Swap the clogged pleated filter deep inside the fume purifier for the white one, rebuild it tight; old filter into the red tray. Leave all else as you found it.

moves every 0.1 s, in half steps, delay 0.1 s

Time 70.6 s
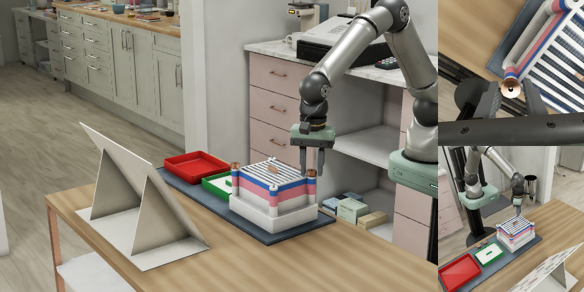C519 R559661644500600500407500537033e618564700

R500502500500614500500
R500500500500614500500
R500500500500614500500
R500500500500614500500
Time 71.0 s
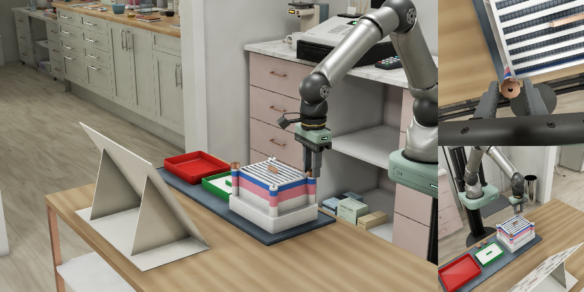C519 R559661644500600500468500595033e622564696

R500500500500614500500
R500500500500614500500
R500500500500612500500
R500500500500614500500
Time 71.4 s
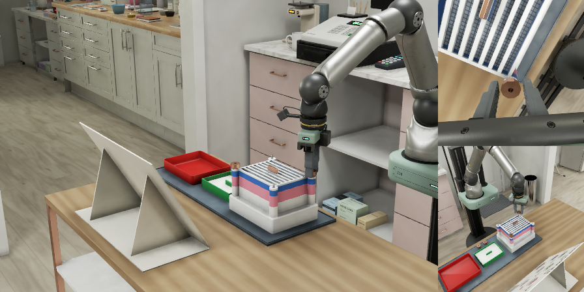C519 R559661644500600500552500585033e625564691

R500500500500614500500
R500500500500614500500
R500500500500612500500
R500500500500612500500
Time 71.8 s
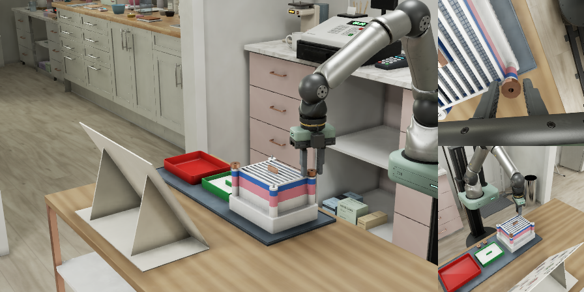C519 R559661644500600500599500516033e629565687

R500500500500606500500
R500500500500566500500
R500500500502514501467
R500500500500456500500
